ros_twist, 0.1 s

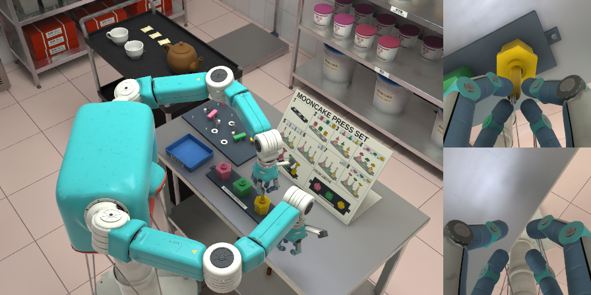R 547 -205 103, -1 0 -100, -93 -36 1, 27, tips 0 -20 123, 20 0 123, 0 20 123, -20 0 123. L 489 6 126, 0 0 -100, 83 -56 0, 15, tips 0 15 121, 14 0 122, 0 -14 121, -14 0 122. Base. Camera 319 -1009 1339, 2 71 -71, 100 -4 -1

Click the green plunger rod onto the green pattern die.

right_twist: {linear: {x: 0.000, y: 0.000, z: 0.000}, angular: {x: 0.00, y: 0.00, z: 0.00}}
right_gripper: {position: 0.027}
right_thumb: {thumb_x: 0.000, thumb_y: 0.000, thumb_z: 0.000}
right_index: {index_x: 0.000, index_y: 0.000, index_z: 0.000}
right_middle: {middle_x: 0.000, middle_y: 0.000, middle_z: 0.000}
right_ring: {ring_x: 0.000, ring_y: 0.000, ring_z: 0.000}
left_twist: {linear: {x: -0.004, y: 0.094, z: 0.134}, angular: {x: 0.00, y: 0.00, z: 0.00}}
left_gripper: {position: 0.028}
left_thumb: {thumb_x: 0.000, thumb_y: 0.012, thumb_z: 0.005}
left_index: {index_x: 0.000, index_y: 0.000, index_z: 0.000}
left_middle: {middle_x: 0.000, middle_y: 0.000, middle_z: 0.000}
left_ring: {ring_x: 0.000, ring_y: 0.000, ring_z: 0.000}
cmd_vel: {linear: {x: 0.000, y: 0.000}, angular: {z: 0.00}}
